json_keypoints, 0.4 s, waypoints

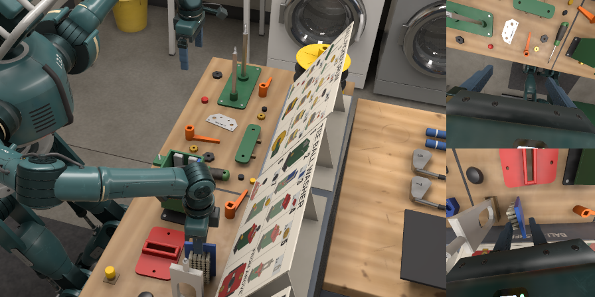R 570 -183 138, 0 0 -100, -19 98 0, 35. L 381 313 299, 0 0 -100, 0 -100 0, 110. Base. Camera 824 -864 1137, -20 69 -69, 96 29 1
{"right": {"points": [570.4, -183.7, 257.9, 575.3, -210.4, 137.8, 564.9, -156.3, 138.0]}, "left": {"points": [380.6, 312.7, 418.6, 380.6, 247.7, 298.7, 380.5, 377.7, 298.6]}, "base": [0.0, 0.0, 0.000]}

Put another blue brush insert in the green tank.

{"right": {"points": [570.1, -183.9, 253.9, 572.1, -193.2, 133.8, 568.2, -173.5, 133.9]}, "left": {"points": [380.6, 313.2, 419.7, 380.7, 248.1, 299.7, 380.6, 378.1, 299.6]}, "base": [-0.3, 0.3, 0.000]}
